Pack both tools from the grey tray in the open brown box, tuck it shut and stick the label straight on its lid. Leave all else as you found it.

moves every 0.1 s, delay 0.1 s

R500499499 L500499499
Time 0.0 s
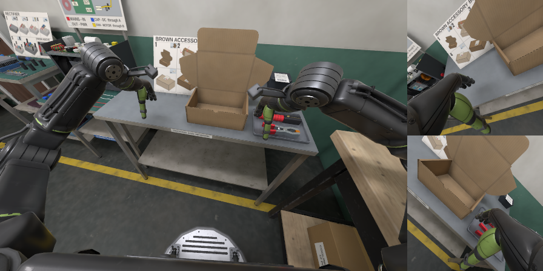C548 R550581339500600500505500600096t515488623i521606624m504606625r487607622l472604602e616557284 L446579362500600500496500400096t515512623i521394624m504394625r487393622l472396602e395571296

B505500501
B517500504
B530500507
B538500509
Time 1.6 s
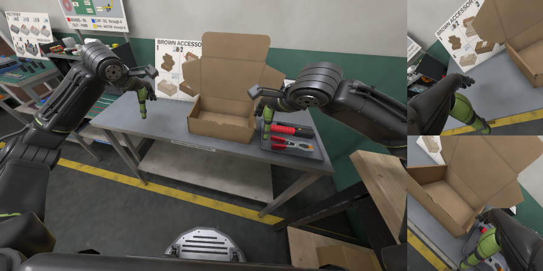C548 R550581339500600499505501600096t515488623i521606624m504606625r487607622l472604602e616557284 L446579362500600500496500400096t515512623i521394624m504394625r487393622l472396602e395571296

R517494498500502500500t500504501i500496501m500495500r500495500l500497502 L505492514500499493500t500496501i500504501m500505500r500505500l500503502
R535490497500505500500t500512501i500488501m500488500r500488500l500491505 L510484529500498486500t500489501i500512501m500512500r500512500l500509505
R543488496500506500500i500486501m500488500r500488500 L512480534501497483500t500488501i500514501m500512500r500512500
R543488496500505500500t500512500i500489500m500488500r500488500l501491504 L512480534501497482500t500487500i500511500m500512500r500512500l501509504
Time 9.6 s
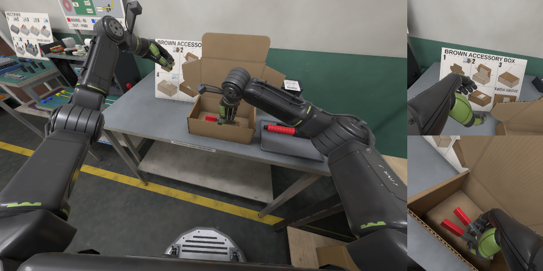C548 R520602361498598483509517598029t515524624i520570626m504567624r487568622l472565609e584563306 L463555407570571507510500400060t515491624i521416626m504416625r488415622l473413609e422560313

R501516499e500508499
R500507499e500504499
hold
hold
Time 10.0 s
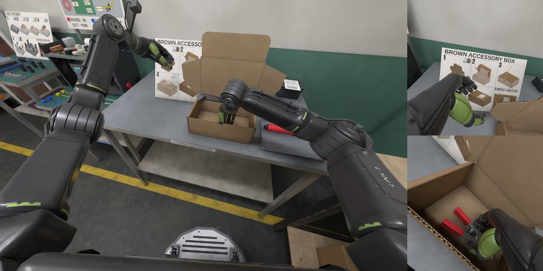C548 R520608362498599483509517598029t515524624i520570626m504566624r487568622l472565609e585567305 L463555407570571507510500400060t515491624i521416626m504416625r488415622l473413609e422559313

hold
R501499500t500516496i500490498m500496498r500497499l500501500
R501498501t500501500i500500501m500499500r500499500l500499500
R501497502t500498500i500502500m500502500r500502500l500502500
R502494503501501500500t500497499i500505499m500505500r500504500l500504500
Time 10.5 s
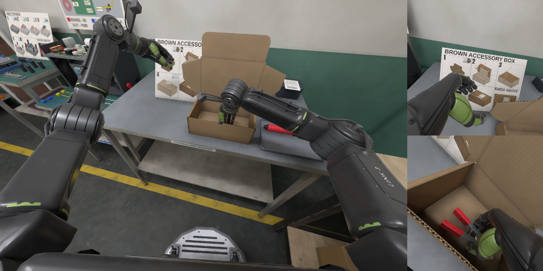C548 R521607362498599483509517598032t515522624i520571626m504567624r487568622l472565609e585566305 L463555407570571507510500400060t515491624i521416626m504416625r488415622l473413609e422559313

R502479503505503499500t500491499i500510499m500510500r500513500l500515501
R502462503509506498500t500481500i500518500m500517501r501514500l499521501
R502452502512508498500t500486501i500513500m500516501r500513500l500516500
R505451502512508498500r500510499l502507499
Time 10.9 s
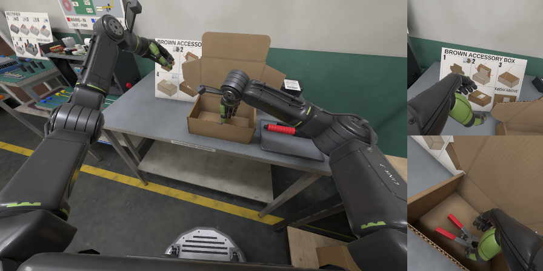C548 R521597364499600492516508598060t515508624i520586626m504581625r488582622l471585610e585563306 L463555407570571507510500400060t515491624i521416626m504416625r488415622l473413609e422559313

R516455500511508498500t500499500r500506499l501504499e506477499
R528463498508507498500e517480494
R541477495504506499500t500501500m500501500
R549491493500504500500
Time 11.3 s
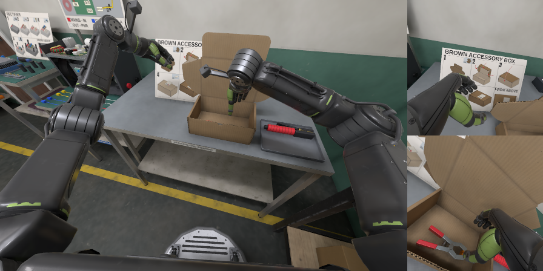C548 R530579365502600507526493596068t515505624i521589625m504588625r488589621l473589609e589554305 L463555407570571507510500400060t515491624i521416626m504416625r488415622l473413609e422559313

R553498492497503501500
R552499492497503501500
R551500492497503501500
R551501492497503501500e532499473
